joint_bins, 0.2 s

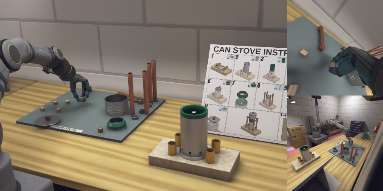R joints -30 59 -20 55 -12 41 53, 668 164 54, 0 1 -100, 93 -36 0, 9, tips 11 26 104, 17 50 106, 3 47 104. Torso joints 525. Base. Camera -420 -670 573, 83 43 -36, 44 -90 -5

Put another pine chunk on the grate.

128 126 128 127 128 130 127 0 129 128 129 128 128 128 128 128 128 128 128 128 128
